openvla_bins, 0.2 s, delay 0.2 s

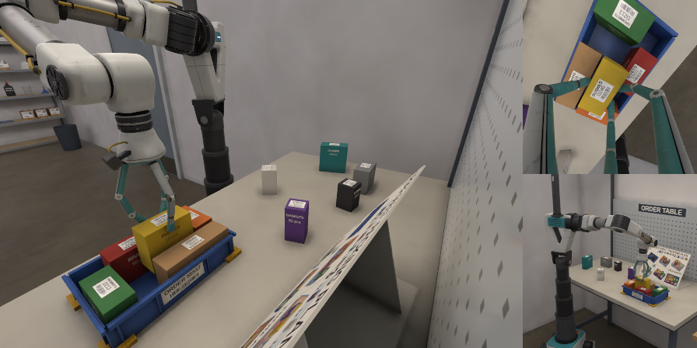R -229 99 539, 1 91 42, -79 -25 56, 48, tips 0 -47 200, 17 13 201, -17 13 201. Base. Camera 432, -4 -91 -41

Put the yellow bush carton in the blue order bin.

128 133 130 128 128 128 48 128 128 128 128 128 128 128 128 128 128 128 128
